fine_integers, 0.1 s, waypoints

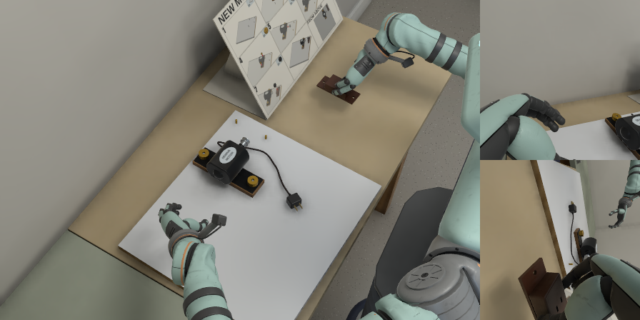R 445 -370 76, 52 -7 -85, 13 99 0, 22, tips 13 15 105, 12 61 105, 6 38 53. L 557 156 153, -1 -71 -70, -100 2 0, 50, tips 13 -8 104, 18 -70 105, 4 -71 105. Base. Camera 142 731 1336, 27 -51 -82, -88 -47 0
44534,-36951,7561,1639,25799,-523,2235,1277,1475,10450,1174,6139,10498,554,3801,5269,55712,15638,15288,17343,-17697,7296,5031,1275,-780,10445,1787,-7050,10516,363,-7092,10513,0,0,0

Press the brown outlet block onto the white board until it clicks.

47468,-27496,7561,1716,25790,-484,701,1448,3666,9946,1489,4169,9984,554,3803,5260,55708,15644,15334,17346,-17700,7295,5056,1303,-812,10410,1795,-7085,10514,335,-7006,10508,3,4,4
